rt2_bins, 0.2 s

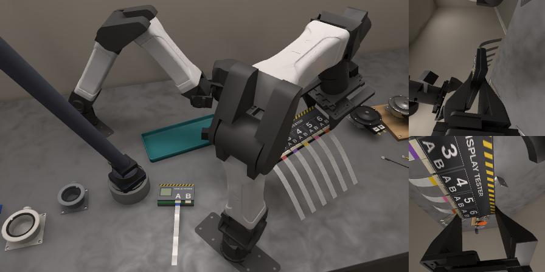R 367 -291 186, 47 -11 -88, 32 95 6, 70. L 248 -228 150, -8 -100 -2, 23 0 -97, 19. Camera -213 -459 675, 51 48 -72, 68 -73 0

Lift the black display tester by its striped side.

0 128 128 128 128 128 128 52 128 128 128 128 128 128 226
